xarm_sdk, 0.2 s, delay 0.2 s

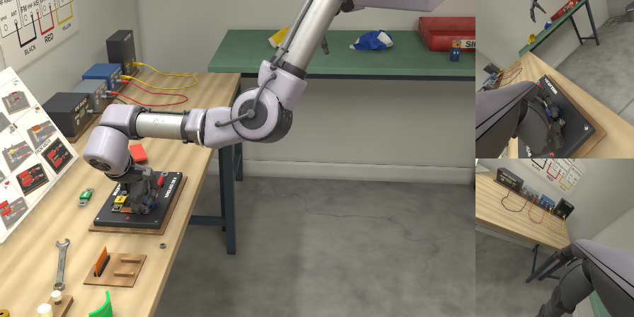R 408 -474 183, 0 0 -100, 100 0 0, 96, tips 15 -12 123, 26 105 124, 5 106 125, -16 106 122, -40 102 103. L 435 380 33, 1 1 -100, -24 97 1, 1, tips 16 -34 109, 22 -56 109, 5 -44 63, -12 -43 57, -28 -40 51. Base. Camera -304 1189 704, 46 -76 -46, -86 -50 -3
right.set_servo_cartesian([407.6, -474.1, 183.0, 180.0, 0.1, 90.0])
right.set_gripper_position(850)
right.move_thumb(15.0, -12.1, 123.1)
right.move_index(25.9, 105.4, 124.4)
right.move_middle(5.0, 106.3, 125.3)
right.move_ring(-16.1, 106.2, 121.7)
right.move_little(-39.7, 102.0, 103.2)
left.set_servo_cartesian([434.7, 379.6, 32.5, 179.6, 0.4, -165.9])
left.set_gripper_position(12)
left.move_thumb(16.0, -33.8, 108.6)
left.move_index(21.7, -55.9, 109.0)
left.move_middle(5.0, -44.5, 63.5)
left.move_ring(-11.8, -42.9, 56.6)
left.move_little(-27.7, -39.8, 51.1)
base.move(0.0, 0.0, 0.0)

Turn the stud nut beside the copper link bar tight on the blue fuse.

right.set_servo_cartesian([407.6, -474.1, 183.2, 180.0, 0.0, 90.0])
left.set_servo_cartesian([432.7, 376.9, 30.5, 179.7, -0.4, -206.6])
left.set_gripper_position(0)
left.move_thumb(17.1, -47.4, 102.2)
left.move_index(20.6, -45.0, 102.9)
left.move_middle(5.0, -44.5, 63.4)
left.move_ring(-11.6, -42.9, 56.5)
left.move_little(-27.7, -39.9, 50.6)
